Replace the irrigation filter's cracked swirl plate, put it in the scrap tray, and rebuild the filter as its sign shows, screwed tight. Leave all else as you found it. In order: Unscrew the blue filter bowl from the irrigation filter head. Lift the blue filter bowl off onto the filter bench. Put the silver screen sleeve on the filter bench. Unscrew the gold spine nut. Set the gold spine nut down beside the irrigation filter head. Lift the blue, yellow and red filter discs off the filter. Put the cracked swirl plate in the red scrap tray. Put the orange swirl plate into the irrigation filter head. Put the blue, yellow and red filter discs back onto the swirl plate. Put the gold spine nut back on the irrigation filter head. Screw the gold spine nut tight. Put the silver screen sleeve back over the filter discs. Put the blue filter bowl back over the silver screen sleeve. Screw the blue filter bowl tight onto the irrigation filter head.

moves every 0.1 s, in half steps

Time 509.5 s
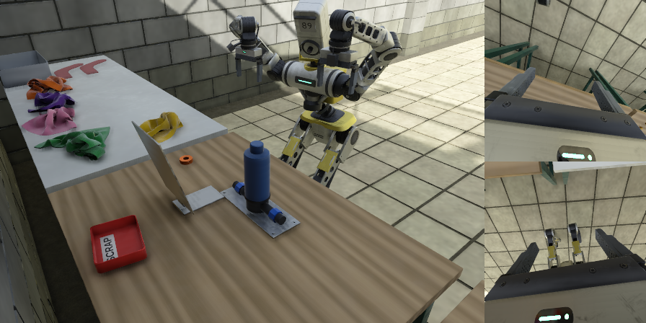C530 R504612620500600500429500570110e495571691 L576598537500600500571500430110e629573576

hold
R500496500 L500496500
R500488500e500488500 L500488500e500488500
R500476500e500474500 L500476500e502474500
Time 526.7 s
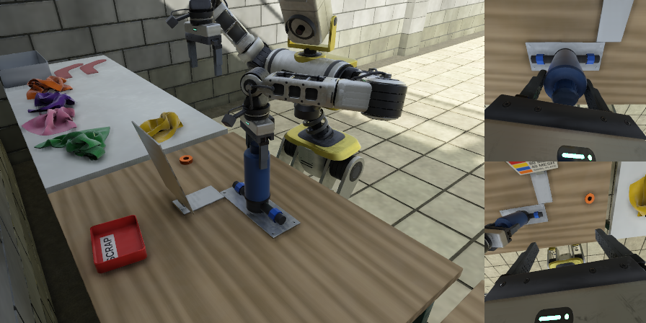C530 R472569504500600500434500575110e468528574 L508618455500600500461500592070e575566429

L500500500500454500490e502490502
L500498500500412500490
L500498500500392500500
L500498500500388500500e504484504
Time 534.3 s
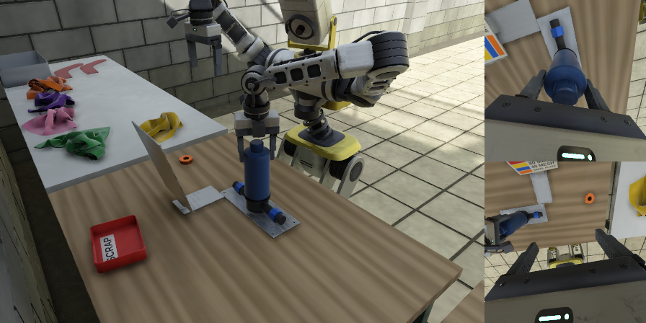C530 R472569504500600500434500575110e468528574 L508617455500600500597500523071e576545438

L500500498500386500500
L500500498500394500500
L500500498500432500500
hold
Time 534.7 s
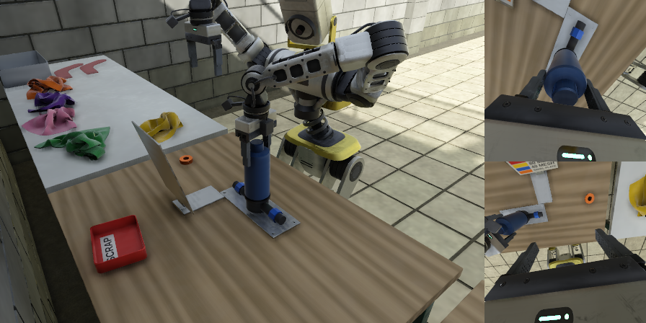C530 R472569504500600500434500575110e468528574 L508617455500600500566500575071e575541441

Le500494504
L500500498500500500500
hold
L502500498500502500511
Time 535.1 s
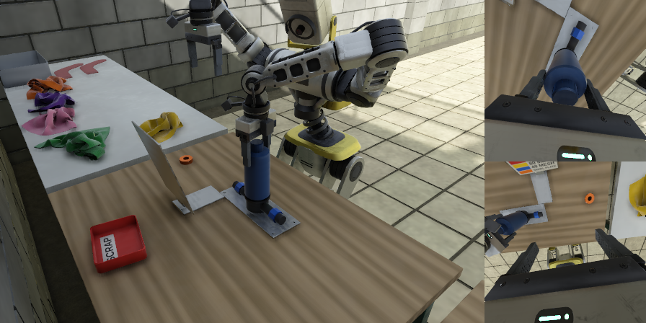C530 R472569504500600500434500575110e468528574 L508617455500600500565500576071e575540442

hold
L500500498500512500500
L500500502500550500500
L500500502500592500500
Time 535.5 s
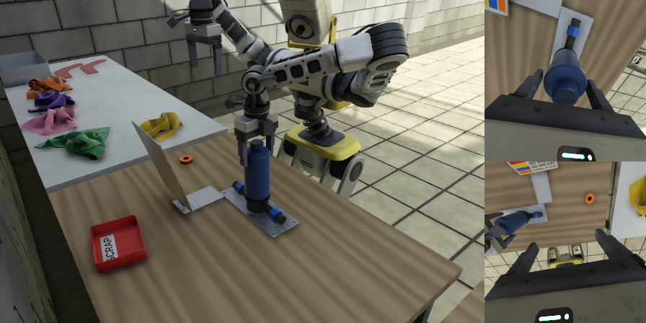C530 R472569504500600500434500575110e468528574 L508617455500600500583500556082e575542441

L500500500500610500500e504524482
L500500500500614500500
L500500500500614500500e501524486
L500502500500614500500
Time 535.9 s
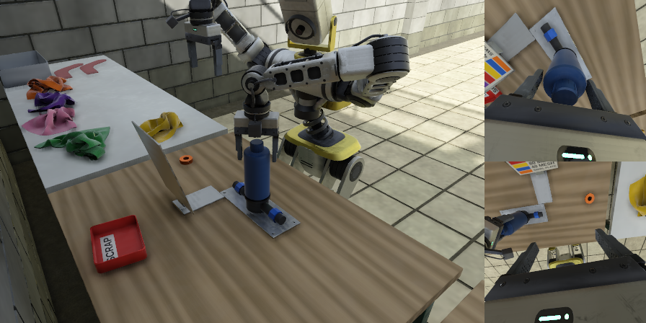C530 R472569504500600500434500575110e468528574 L508617455500600500597500474082e576547437

L498500500500614500500e499522488
L500500500500614500500
L500500500500614500500e499520490
L500500500500614500500
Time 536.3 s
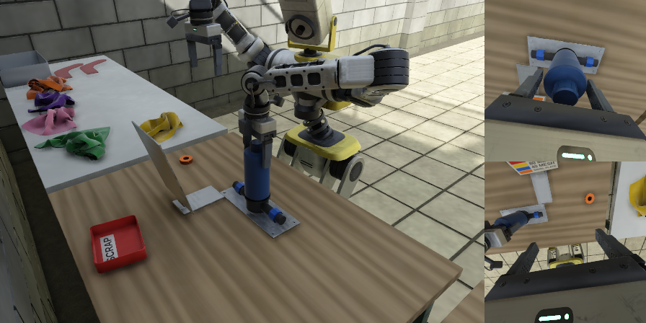C530 R472569504500600500434500575110e468528574 L508617455500600500543500410082e576552434

L500500500500612500500
L500500500500612500500e499516492
L500500500498614500500
L500500500498614500500
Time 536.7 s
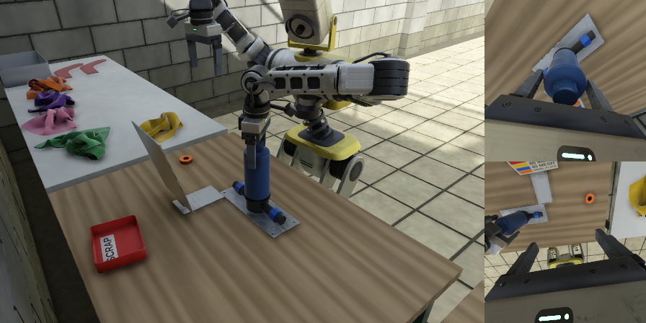C530 R472569504500600500434500575110e468528574 L508617455500600500459500409082e576556432

L500502500500614500500e501516494
L500500500500614500500
L500500500500614500500
L500500500500614500500e498512496
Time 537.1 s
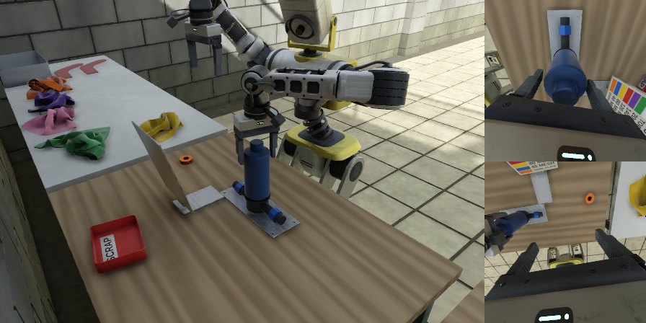C530 R472569504500600500434500575110e468528574 L508617455500600500408500461082e576561431

L500500500500614500500
L500500500500614500500
L500500500500614500500e500512496
L500500500498606500500
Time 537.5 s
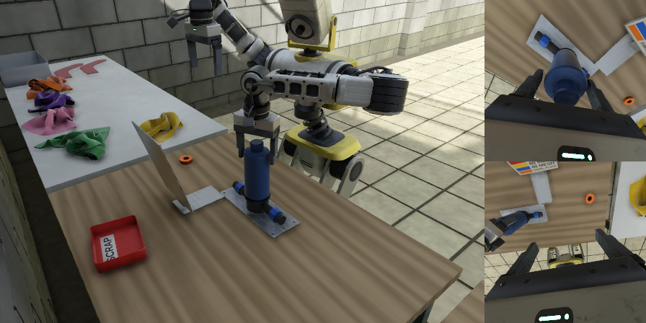C530 R472569504500600500434500575110e468528574 L508617455500600500416500554082e575563430

L500500500498572500500
L500500500500534500460
L500500500502510500460
L500500500500492500460
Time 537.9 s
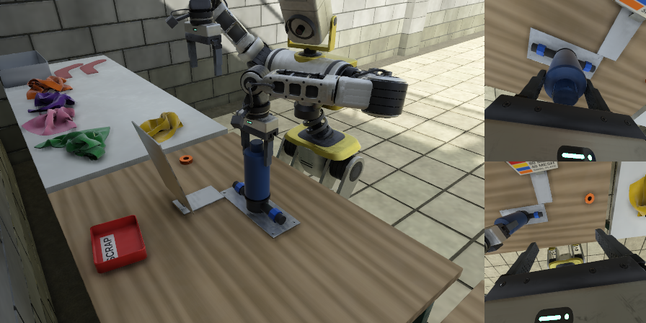C530 R472569504500600500434500575110e468528574 L508617455500600500431500572071e575565429

L500500500500450500490
L500500500500408500490e506486503
L500500500500388500490
L500500500500384500500e504482504
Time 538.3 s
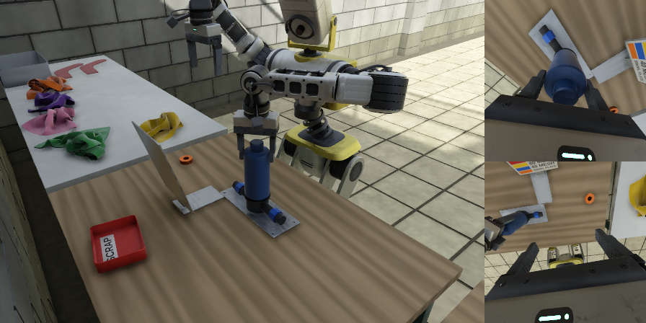C530 R472569504500600500434500575110e468528574 L508617455500600500401500512071e575563430

L500500500500384500500
L500500500500384500500e504486504
L500500500500384500500
L500500500500384500500e503480506
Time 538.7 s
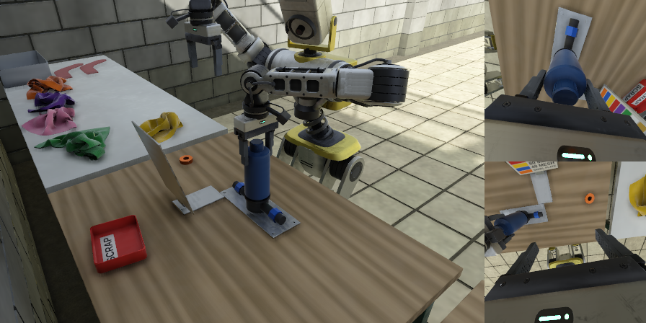C530 R472569504500600500434500575110e468528574 L508617455500600500427500431071e575559431

L500500500500384500500
L500500500500386500500e503480508
L500500500500386500500
L500500500500384500500
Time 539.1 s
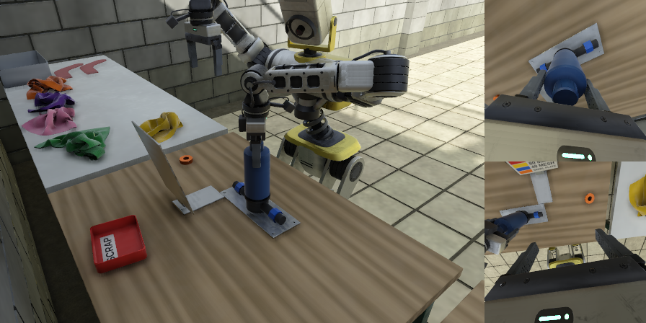C530 R472569504500600500434500575110e468528574 L508617455500600500505500400071e576555433

L500500500500384500500e501478508
L500500500500384500500
L500500500500384500500e501478512
L500500498500384500500
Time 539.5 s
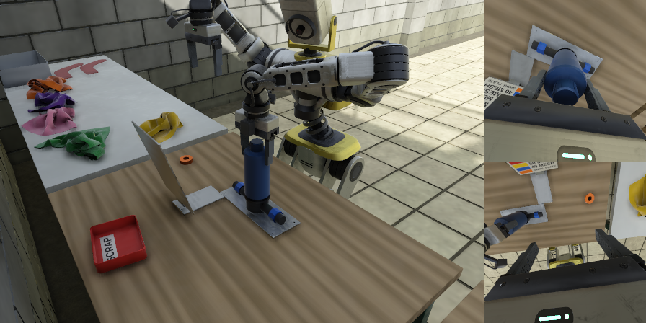C530 R472570504500600500434500575110e468528574 L508617455500600500580500440071e576550435

L500500498500384500500e501476512
L500500498500384500500
L500500498500384500500
L500500498500384500500e498474518
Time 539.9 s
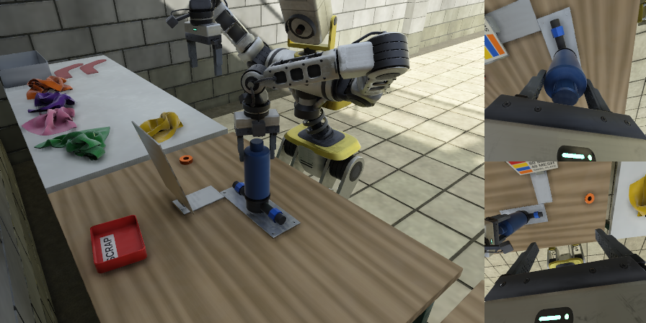C530 R472569504500600500434500575110e468528574 L508617455500600500597500524071e576546437

L500500498500386500500
L500500498500394500500
L500500498500432500500e497482514
hold
